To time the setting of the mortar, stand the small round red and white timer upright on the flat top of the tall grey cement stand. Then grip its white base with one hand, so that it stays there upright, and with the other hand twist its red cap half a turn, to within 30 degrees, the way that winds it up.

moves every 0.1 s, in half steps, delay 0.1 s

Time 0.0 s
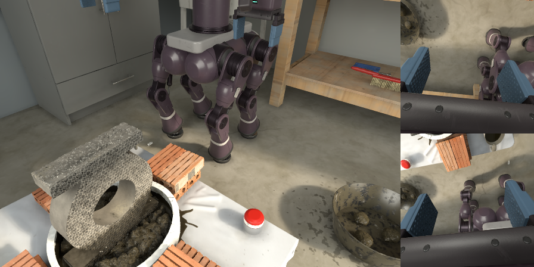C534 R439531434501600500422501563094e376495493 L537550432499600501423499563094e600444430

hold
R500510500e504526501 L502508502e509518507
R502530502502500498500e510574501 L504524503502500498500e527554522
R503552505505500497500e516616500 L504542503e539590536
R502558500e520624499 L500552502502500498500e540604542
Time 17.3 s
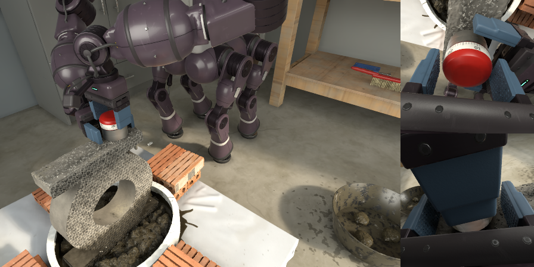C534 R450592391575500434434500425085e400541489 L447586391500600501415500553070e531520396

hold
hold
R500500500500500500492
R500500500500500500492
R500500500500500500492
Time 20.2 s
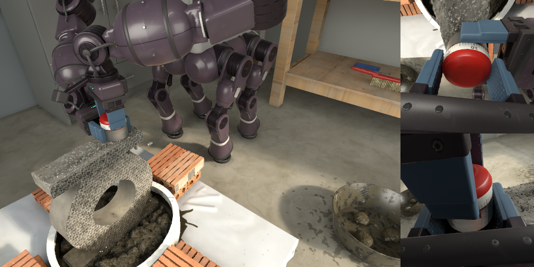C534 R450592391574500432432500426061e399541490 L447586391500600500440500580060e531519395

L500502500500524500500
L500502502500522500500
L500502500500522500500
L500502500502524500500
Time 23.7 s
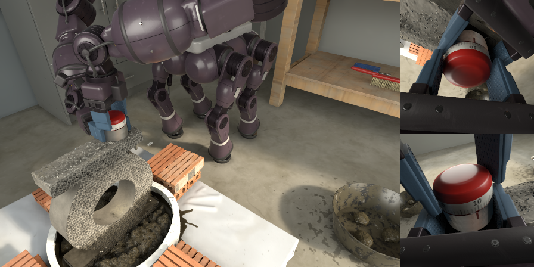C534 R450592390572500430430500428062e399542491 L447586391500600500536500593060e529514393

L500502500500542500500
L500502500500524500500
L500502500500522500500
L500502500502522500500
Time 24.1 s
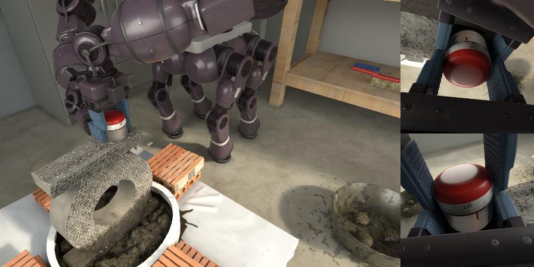C534 R450592390572500430430500428062e399542491 L447586391500600500557500582060e529513393

L500502500502520500500
L500502500500522500500
L500502500500534500500
L500502498500544500500
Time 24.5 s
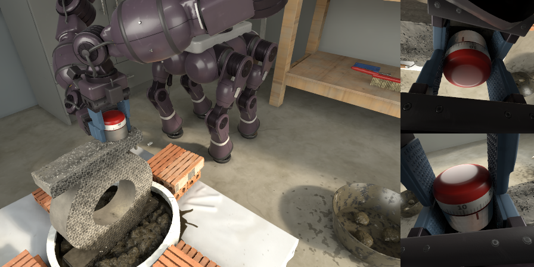C534 R450592390573500431431500427061e399542490 L447586391500600500570500571060e529513392

L500502498500550500500
L500502500502554500500
L500502500502554500500e495488495
L500502500500552500500
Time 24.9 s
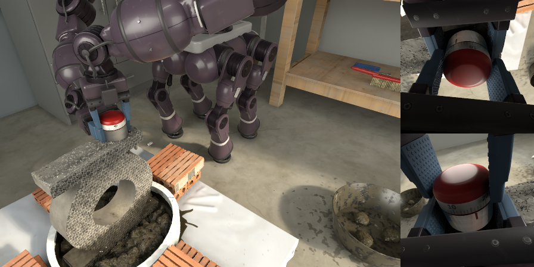C534 R449592390573500431431501427062e399542491 L447586391500600500591500542060e528511392

L500502500500552500500
L500502500500554500500
L500502500500554500500
L500502498500550500500
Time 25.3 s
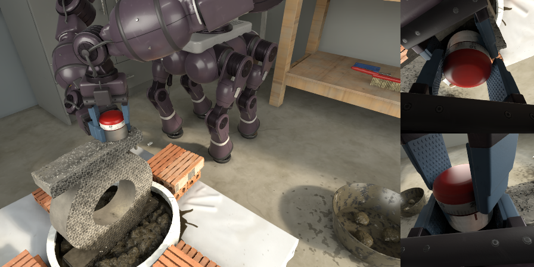C534 R449592390573500431431500427062e399542490 L447586391500600500599500510060e528510391

L498502500502552500500
L498502500502552500500
R502500500 L498502500500538500500
L498502500500526500500
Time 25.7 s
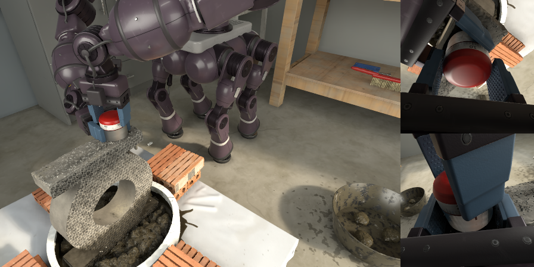C534 R449592390573500431431501427062e399542491 L447586391500600500596500471060e527509391

R502500500500498500504 L498502500500522500500
R502500502500496500500 L498502500500520500500
L498502500500518500500
L500502500500518500500
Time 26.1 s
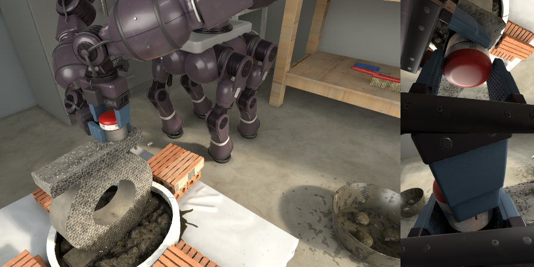C534 R449592390572500431431500428062e399542491 L447586391501600500591500459060e527508391

L500502500500530500500e496490497
R502500500 L498502500502544500500
L498502500502550500500
L498502500500552500500
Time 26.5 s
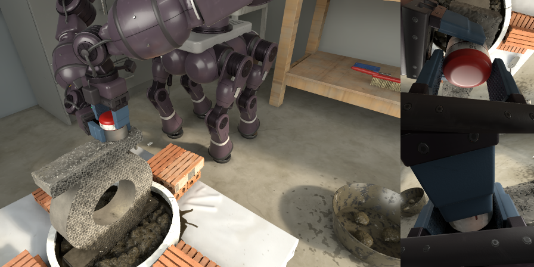C534 R449592390572500431431501428062e399542491 L447586391501600500578500437060e526507390

L498502500500554500500
L498502500500550500500
L498502500500540500500
L498502500502530502500
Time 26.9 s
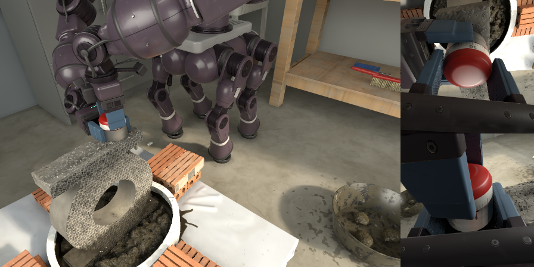C534 R449592390572500431431500428062e399542491 L447586391501600500554499416060e526506390

L498502500502516502500
hold
hold
L500500500500500500500
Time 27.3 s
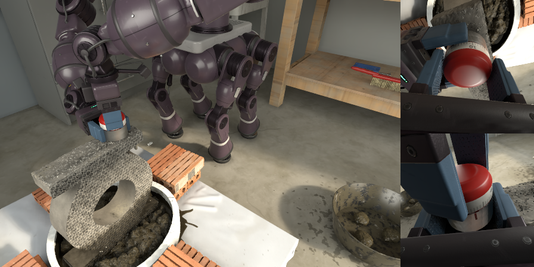C534 R449592390573500431431500427062e399541491 L447586391501600500541499409060e526506390

hold
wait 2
R502500500500500500523 L500500500500500500510
L500500500500500500509
hold
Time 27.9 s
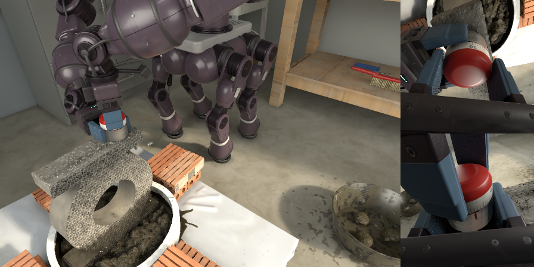C534 R450592390573500431431500427063e399541491 L448586391501600500541499409060e526505390

hold
hold
R488498510 L498486500
R475496523 L498468500502500502500
